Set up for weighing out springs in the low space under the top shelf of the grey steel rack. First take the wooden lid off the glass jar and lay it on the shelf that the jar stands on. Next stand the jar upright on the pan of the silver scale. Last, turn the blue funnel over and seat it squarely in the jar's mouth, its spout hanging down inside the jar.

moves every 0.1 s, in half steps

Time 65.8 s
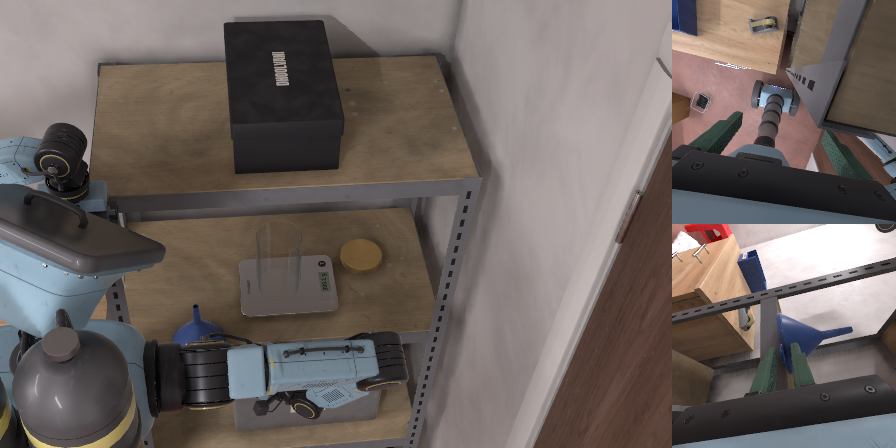C546 R457881517409500542500400500020e535816471 L401783507500600501599500513110e333759503

R500500500500500500480
hold
hold
hold
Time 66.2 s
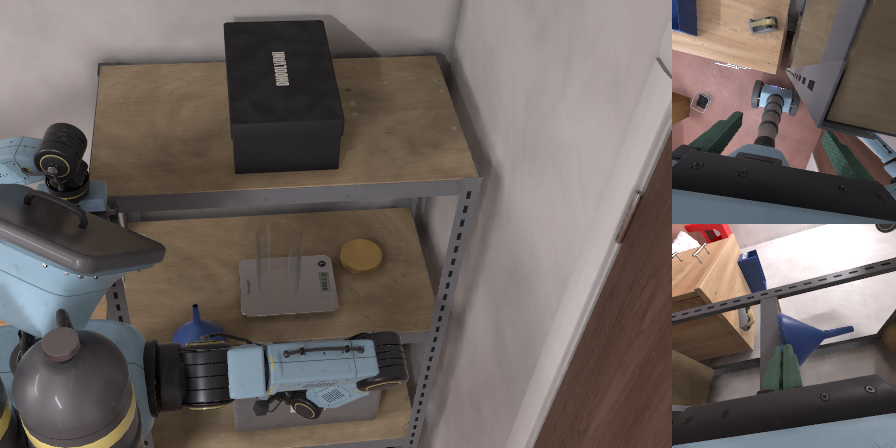C546 R457881517409500542500400500001e535816471 L401783507500600501599500514110e333759503

R500496500
R500478504
R500458509
R499448512
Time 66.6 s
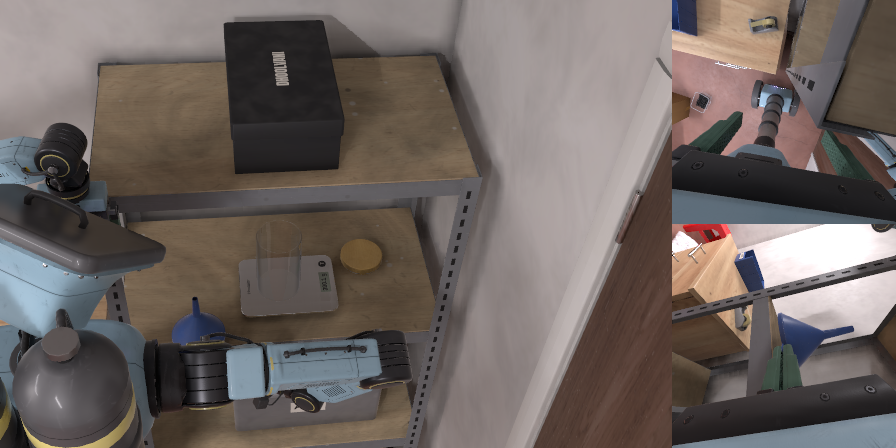C546 R457875518409500542500400500001e536813470 L402783507500600501599500514110e333759503

R498452510
R499470507
hold
hold
hold
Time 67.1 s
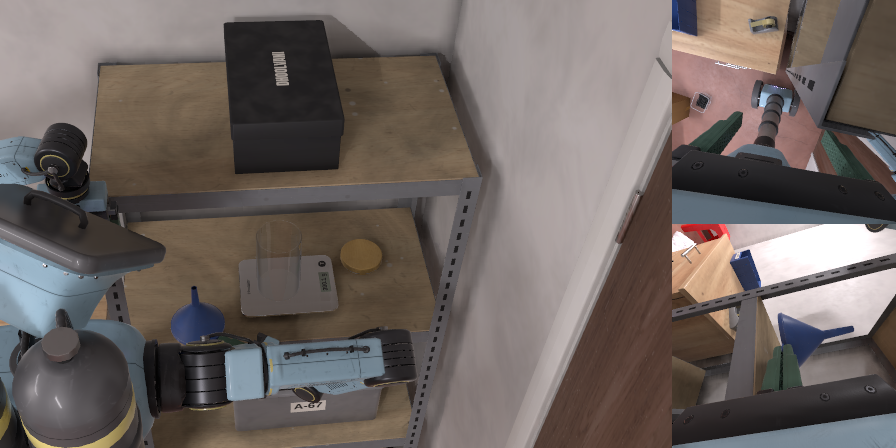C546 R457870520409500542500400500001e538808468 L402783507500600501599500514110e333759503

R509490505511502495500
R519474511524504486500
R531456519544506477500
R541442525559508470500
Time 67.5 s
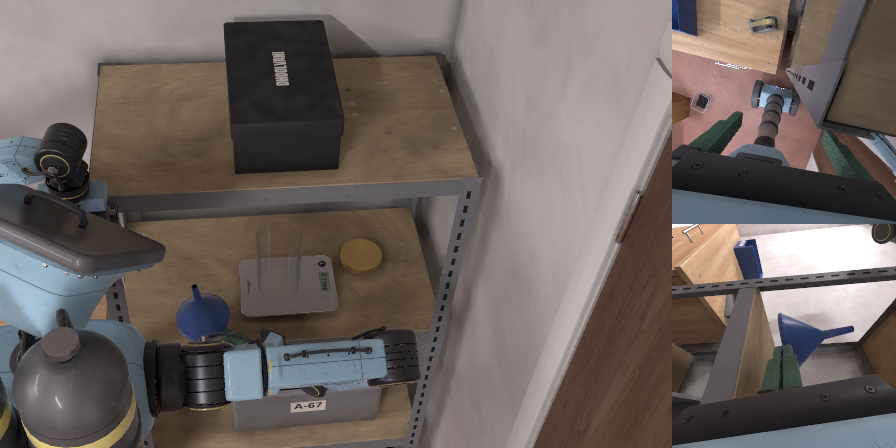C546 R460864522411501545489402482001e540804465 L401783507500600501599500513110e333759503

R544434528566510467500
R545430530569510468500
R547430529569510468500
R548430531570510465500
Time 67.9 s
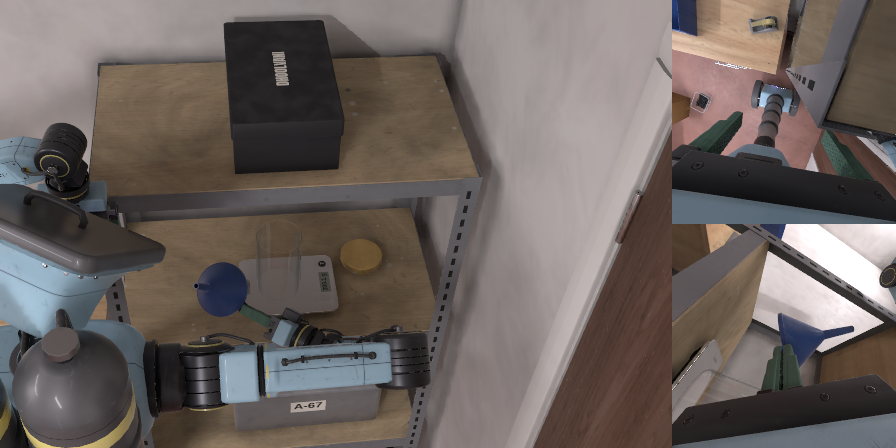C546 R471849528415500552463429440001e542794457 L401783507500600501599500514110e333759503

R548430531570512465500
R547432529568512466500
R544434528565512465500e503480468
R541438527564512463500e503486463
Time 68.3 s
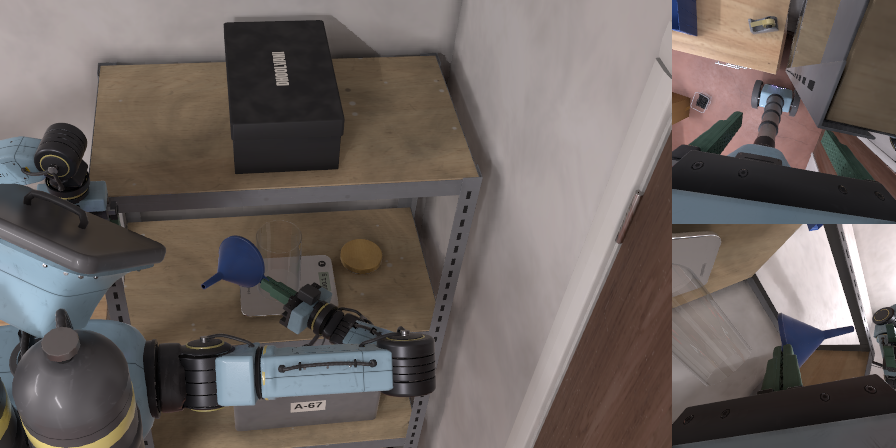C546 R481834534419496558444480420001e543787449 L401783507500600501599500513110e333759503

R541442525564514459500
R539446526562516458500
R536446525562516458500
R536446525562518458500
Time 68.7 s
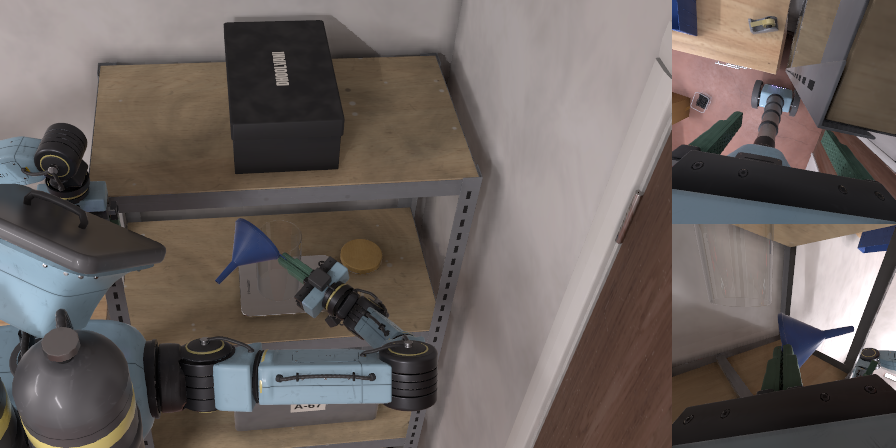C546 R489822539424493564438537430001e543785443 L401783507500600501599500513110e333759503

R538448524562518458500
R538448524560516458500
R538448524560516458500
R535450528558516459500
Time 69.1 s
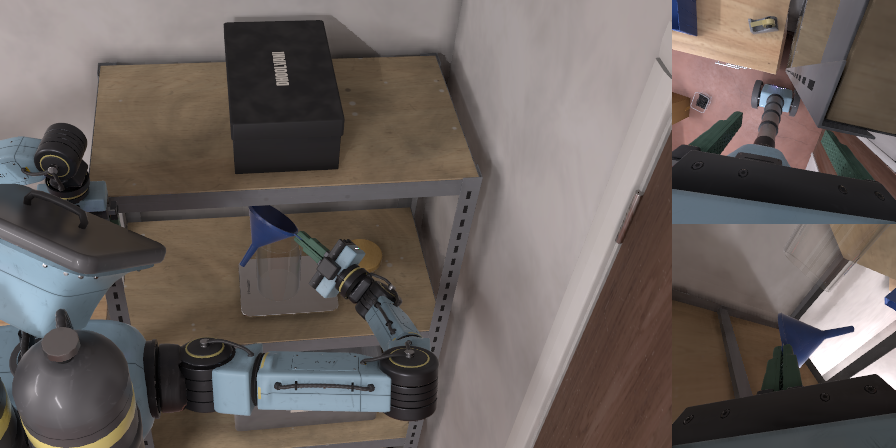C546 R497812544428488568449576460001e543785440 L402783506500600501599500514110e333759503

R534460539546512463500
R531474552531506468500
R521496554521502470500
R509516547515502471500
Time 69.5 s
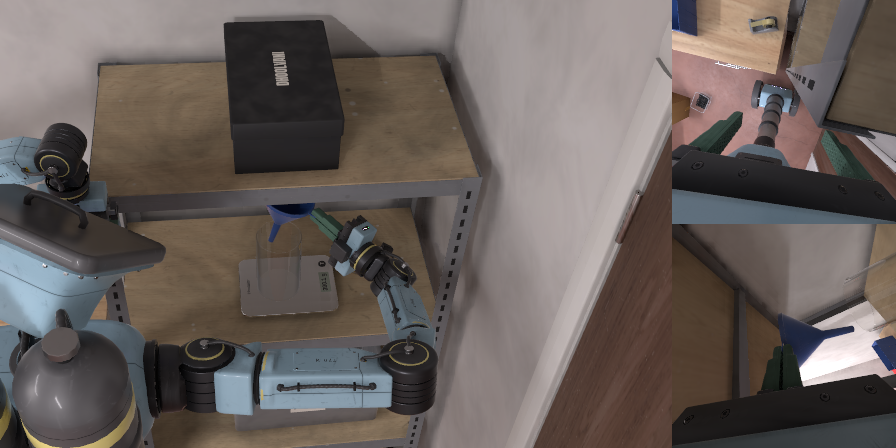C546 R504805553429487569472595489001e543788446 L401783506500600501599500513110e333759503

R494540525512502470500
R480556505511500471500
R479550497509500476500
R485536496506500484500
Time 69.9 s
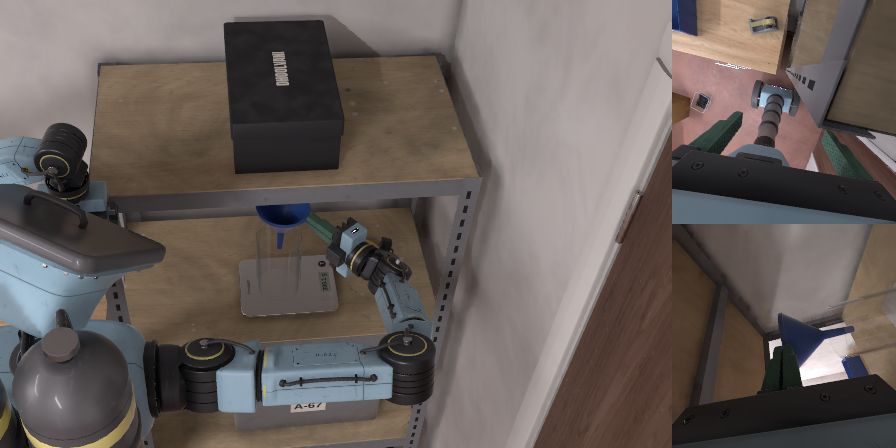C546 R501815557427498569496600499001e543789450 L401783506500600501599500513110e333759503

R492518497503500492500
R497506499
hold
R500500500500500500500
R500502500
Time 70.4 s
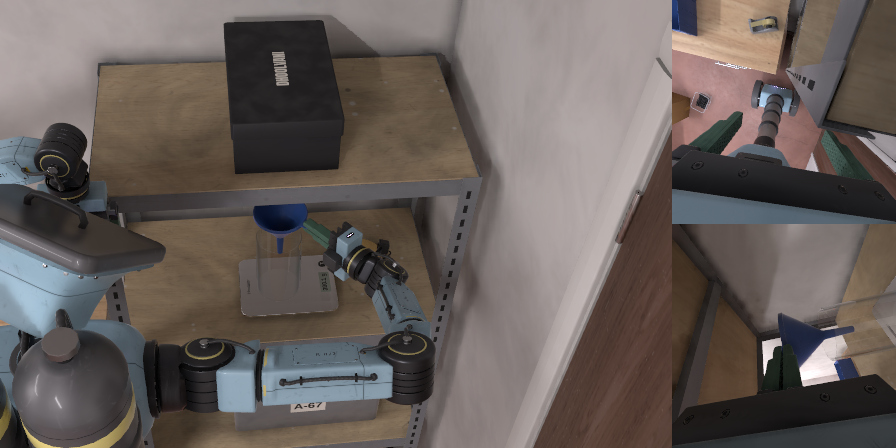C546 R500817557427500569500600500001e543789450 L401783507500600501599500514110e333759503

R500514500
R500528500
R501538502
R499544503
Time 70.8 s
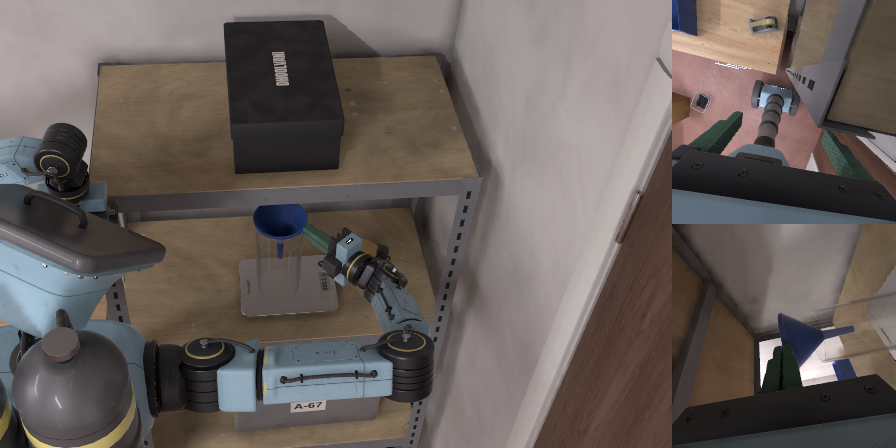C546 R500823557427500569499600500001e543791452 L401783506500600501599500513110e333759503

R500538500
R499530498
R500520500
R500516500500500500517
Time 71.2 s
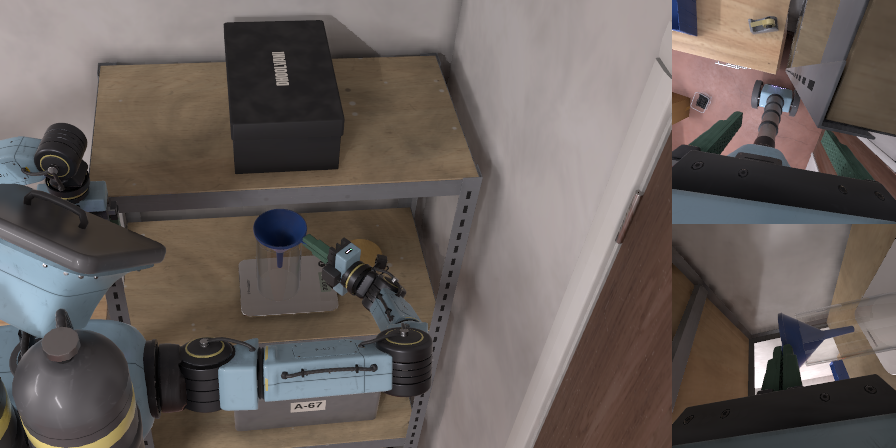C546 R500829557427500569499600500001e542792455 L401783506500600501599500513110e333759503

hold
hold
hold
hold
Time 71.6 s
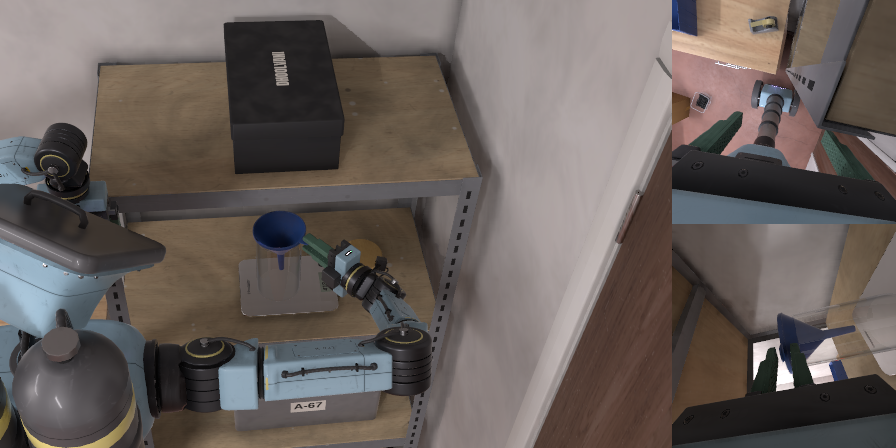C546 R500830557427500569499600500018e542792456 L401783507500600501599500514110e333759503

hold
R509500491
R522500481500500500506
R534502469
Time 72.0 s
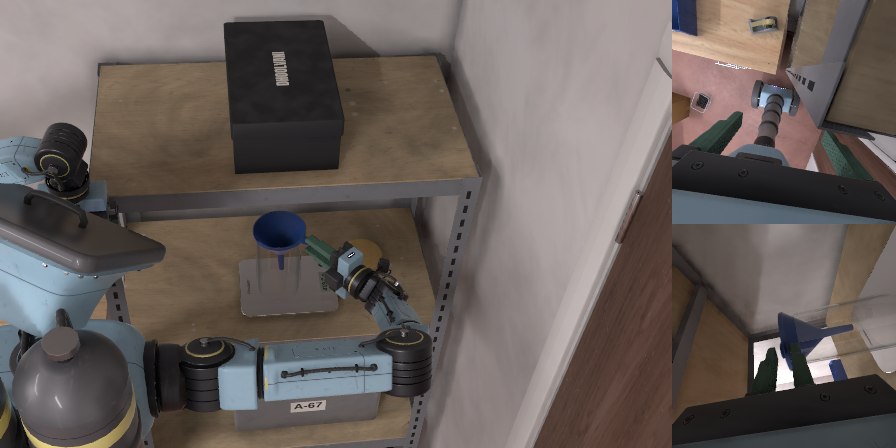C546 R503830555427499569499600500025e542792454 L401783507500600501599500514110e333759503

R541502461500500500521
R549500455
R556500449500500500522e504490461
R551500454
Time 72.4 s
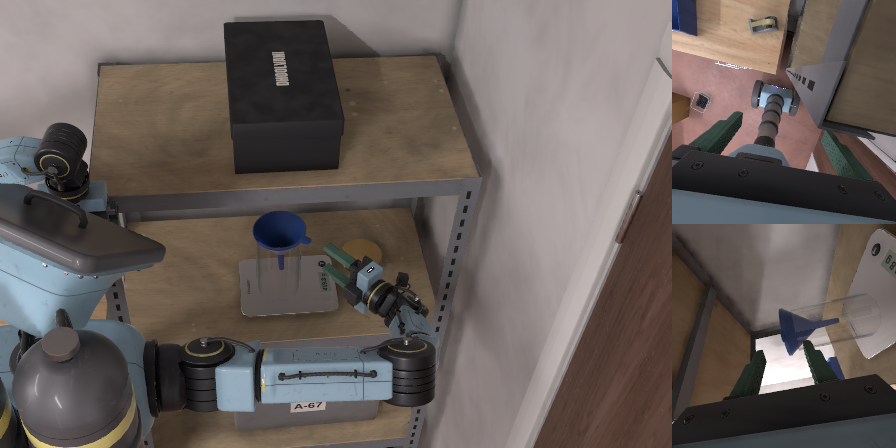C546 R513831545428500569500600500060e543789447 L401783507500600500599500513110e333759503

R540500463
R523502478
hold
hold
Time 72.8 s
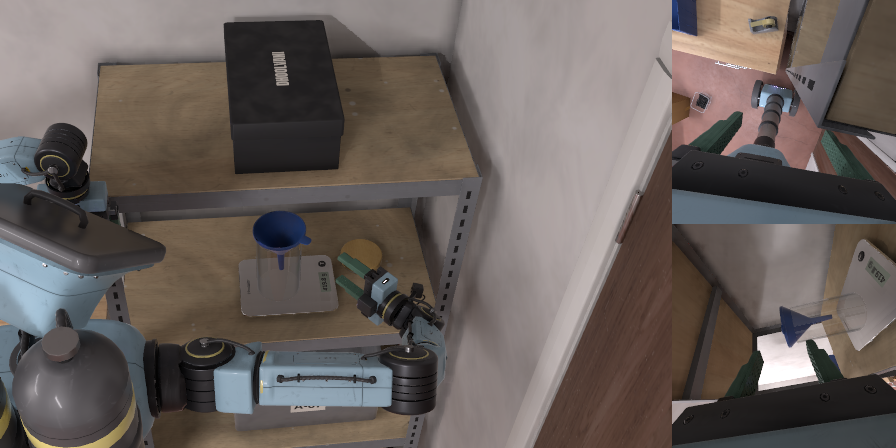C546 R518830540428499569499600500060e543788443 L402783507500600501599500514110e333759503

hold
hold
hold
hold
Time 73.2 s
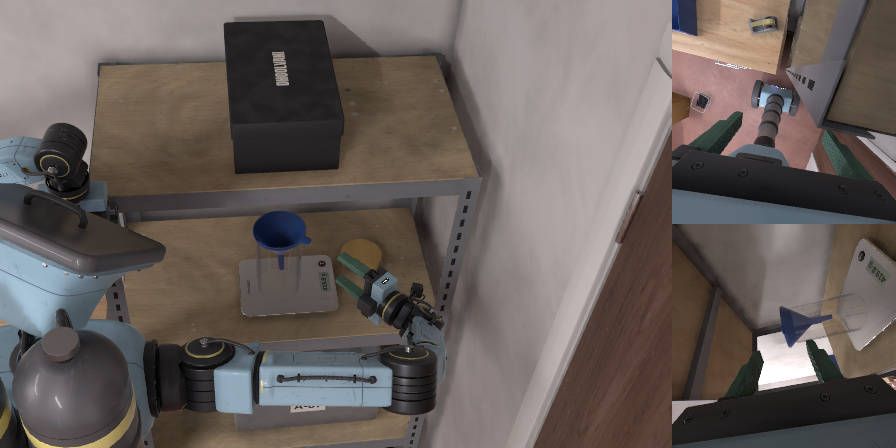C546 R518830540427499569499600500060e543788443 L402783507500600501599500513110e333759503

hold
hold
hold
hold
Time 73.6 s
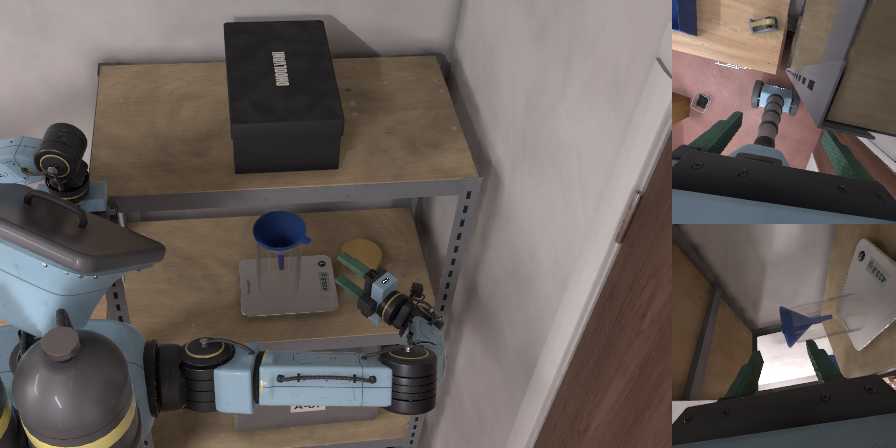C546 R518830540427499569499600500060e543788444 L401783507500600501599500513110e333759503

done
